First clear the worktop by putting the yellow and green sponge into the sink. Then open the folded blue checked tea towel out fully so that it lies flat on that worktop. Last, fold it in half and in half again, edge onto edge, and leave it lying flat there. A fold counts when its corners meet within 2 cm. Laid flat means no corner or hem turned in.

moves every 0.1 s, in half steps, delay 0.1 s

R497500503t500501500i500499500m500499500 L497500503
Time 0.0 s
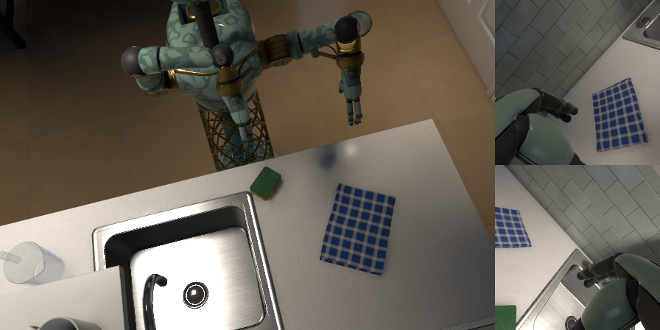C564 R471735387500600500520500402081t513490603i518589604m503590605e409695415 L538735398500600500480500598080t513510603i518411604m503411605e549728458

R501528496500488500500t500505501i500497501m500498500
R507572486500470500500t500519504i500488503m500493501
R509600479500458500500t500501500i500499500m500498500
R511606478499454498500
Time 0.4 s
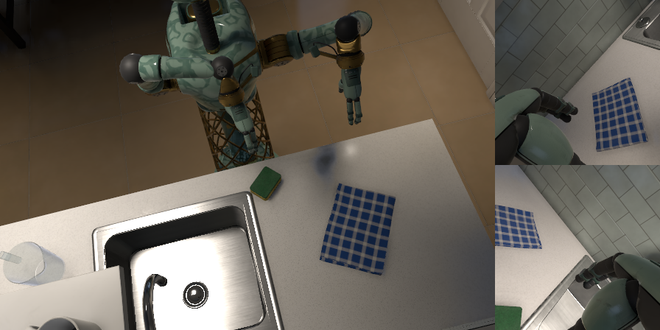C564 R473745385499600500535500406072t513499606i518582606m503586606e408697411 L538735398500600500480500598080t513510603i518411604m503411605e549728458

R511604480499454498500t500492498i500505499
R512604482500456500500
R512604484500456500500
R512602484499456498500
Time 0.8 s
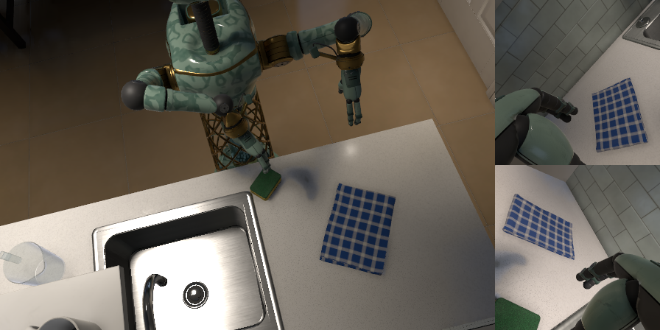C564 R476769380499600500565501424081t513492604i518587605m503587605e407705399 L537735398500600500480500598080t513510603i518411604m503411605e549728458

R509598485499464498500
R504592491499476498500
R499586496498488501500
R498580501498496501500
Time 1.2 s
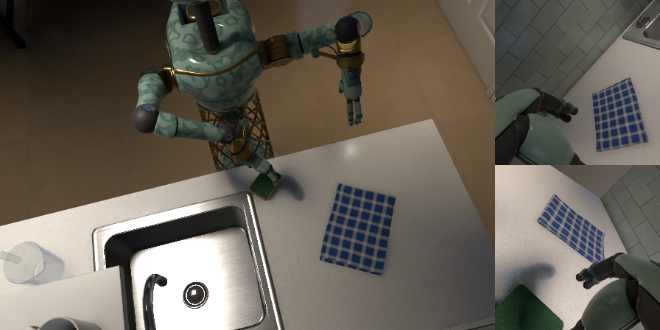C564 R478791377500600500581500442081t513492604i518586605m503587605e410718389 L538735398500600500480500598080t513510603i518411604m503411605e549728458

R499556502
R497522503
hold
hold
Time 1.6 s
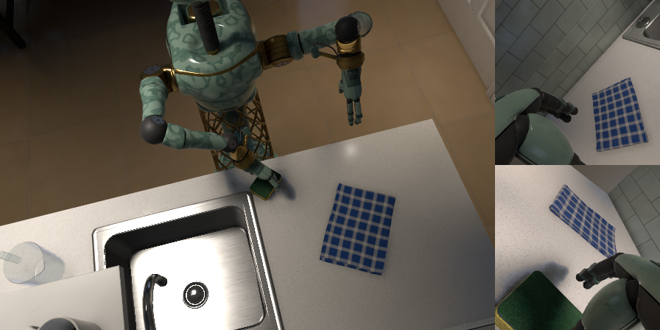C564 R478801377500600500582500442081t513492604i518586605m503587605e413726386 L538735398500600500480500598080t513510603i518411604m503411605e549728459

hold
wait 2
R496500501
R495500503
hold
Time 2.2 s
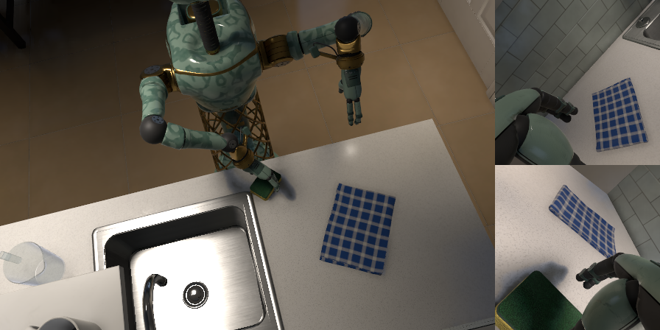C564 R478800377500600500581500442081t513492604i518586605m503587605e412726386 L538735398500600500480500598080t513510603i518411604m503411605e549728458

R497500503
hold
R497506503
R499530504
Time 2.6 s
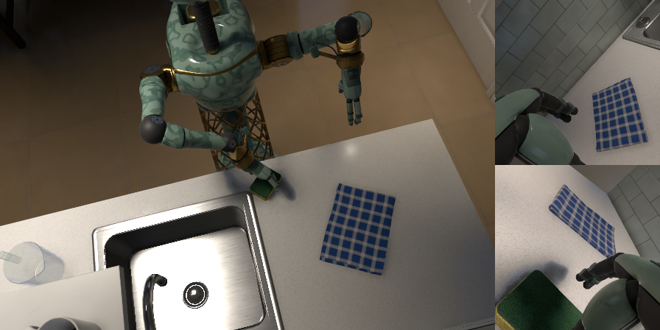C564 R478801377500600500581500442081t513492604i518586605m503587605e412726386 L538735398500600500480500598080t513510603i518411604m503411605e549728458

R501552504
R499556502
R497548503
R497526503
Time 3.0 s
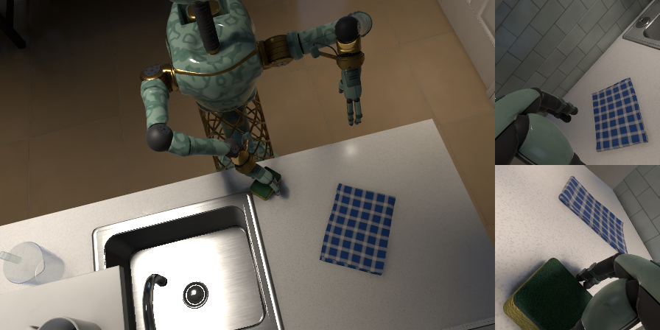C564 R479811377500600500582500442081t513492604i518586605m503587605e414733384 L538735398500600500480500598080t513510603i518411604m503411605e549728458

hold
hold
Rt500507500i500496500m500495500
hold
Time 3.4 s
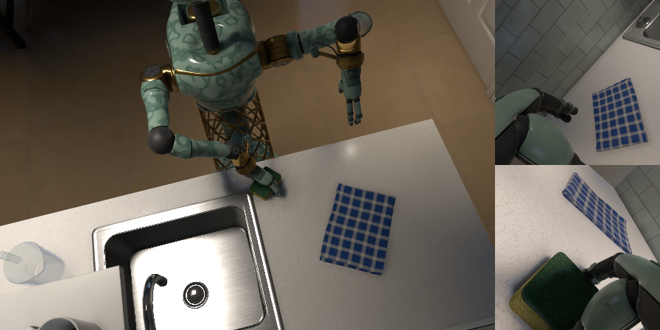C564 R478813377500600500581500442081t513492604i518586605m503587605e415736383 L538735398500600500480500598080t513510603i518411604m503411605e549728458

Rt500506500i500496500m500495500
Rt500506500i500496500m500495500
Rt500506500i500495500m500495500
Rt500506500m500495500
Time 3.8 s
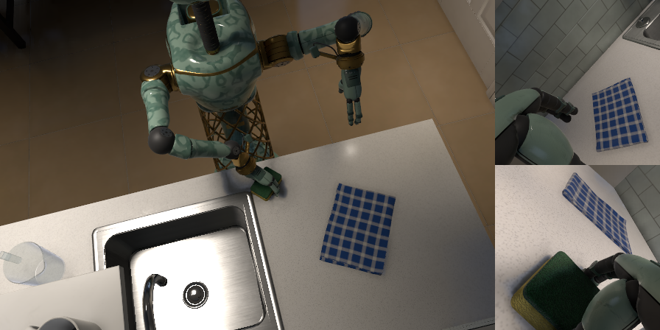C564 R478813377500600500581500442066t513501604i518580606m503580605e415736383 L538735398500600500480500598080t513510603i518411604m503411605e549728458

Rt500506500i500496500m500495500
Rt500506500i500496500m500495500
Rt500506500i500495500m500495500
Rt500506500i500495500m500495500
Ri500495500m500495500
Rt500505500i500495500m500495500
Rt500505500i500495500m500495500
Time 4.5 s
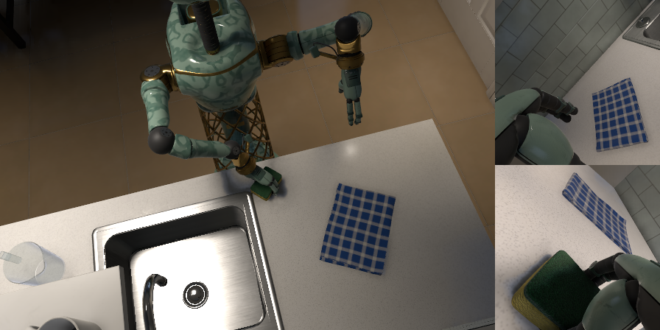C564 R478813377500600500581500442052t513507604i518572605m504572606e415736383 L538735398500600500480500598080t513510603i518411604m503411605e549728458

Rt500501500i500495500m500495500
Ri500495500m500495500
Ri500495500m500494500
Rt500501500i500495500
Ri500495500m500494499
Ri500495500m500494499
Ri500495500m500494500
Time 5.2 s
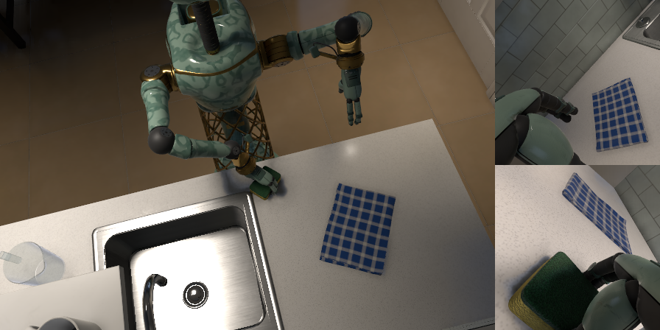C564 R478813377500600500581500442050t513504604i518567605m504566606e415736383 L538735398500600500480500598080t513510603i518411604m503411605e549728458

Ri500495500m500494500
Ri500494500m500494500
Ri500494500m500493499
Ri500494500m500493499
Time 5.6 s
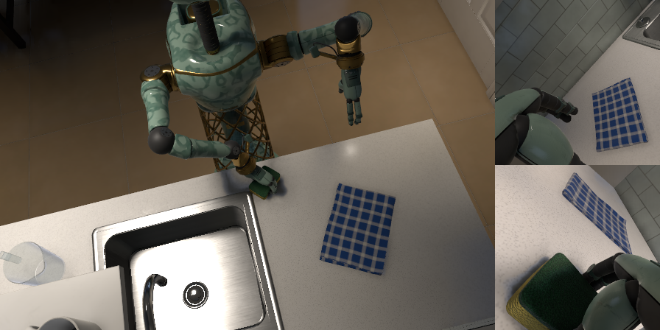C564 R478813377500600500581500442047t513503604i518563606m504562606e415736383 L538735398500600500480500598080t513510603i518411604m503411605e549728458

Ri500493499m500493499
Ri500492499m500493499
Rt500503500i500492499m500493499
Rm500493499
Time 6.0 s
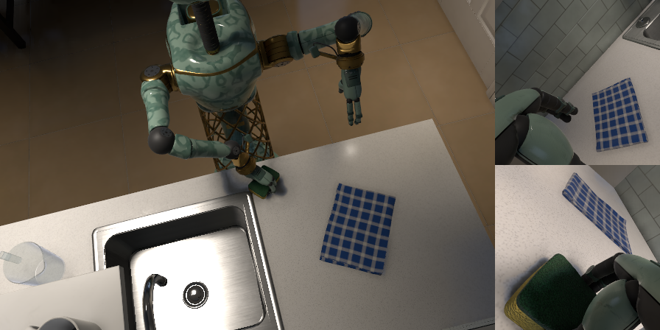C564 R478813377500600500581500442042t513503604i518558606m504557606e415736383 L538735398500600500480500598080t513510603i518411604m503411605e549728458

Ri500494499m500493499
Ri500499499m500493499
Rt500506500i500497499m500497498
Rt500511500i500494499m500496498
Rt500516500i500490498m500495498
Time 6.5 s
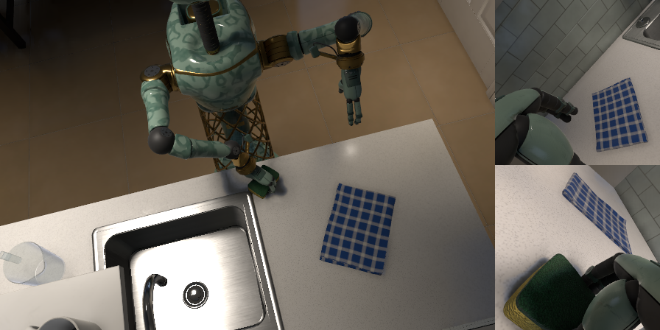C564 R478813377500600500581500442040t513503604i518557605m504554606e415736383 L538735398500600500480500598080t513510603i518411604m503411605e549728458

Rt500516500m500494498
Rt500515500i500491498m500494498
Rt500514499i499491498m500493498
R497494503t500514499
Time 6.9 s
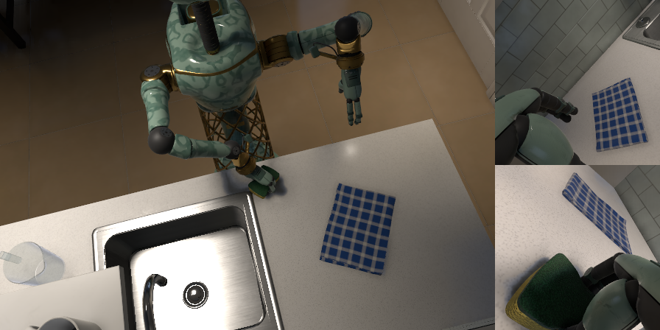C564 R478813377500600500581500442030t513509605i518552605m503553605e415736383 L538735398500600500480500598080t513510603i518411604m503411605e549728458

R497470503t501514498i499491497m500493498e497482503
R499448502i500491497m500493498
R499440502t501513498m500493498
R497444503t500513498i500491498
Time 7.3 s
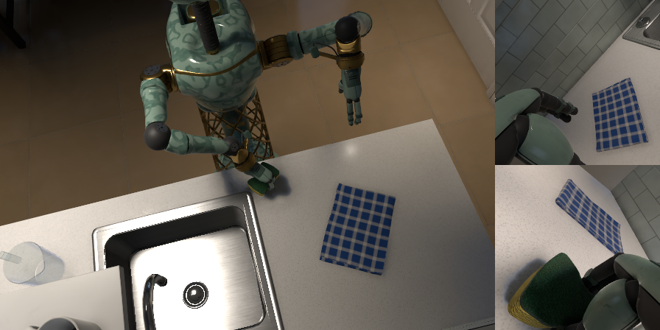C564 R479805377500600500581500442024t513513604i517550605m503550605e413731384 L538735398500600500480500598080t513510603i518411604m503411605e549728459

R497466503m501493498
Ri500491498
Rt501513498
Ri499491497m500493498
